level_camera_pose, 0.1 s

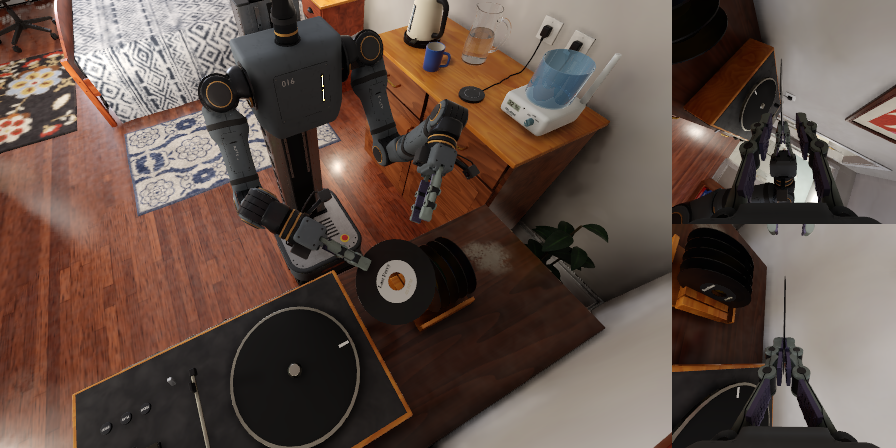R 34 562 270, 86 38 -33, 21 -87 -44, 1. L 168 537 372, -32 37 -87, 22 -87 -45, 32. Camera 890, -2 84 54, 100 3 0
R509641318586538467521413456001 L542634343468537413522413455032

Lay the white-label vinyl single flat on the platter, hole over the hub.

R496645311579539452520411460000 L543632348468538413522414455032
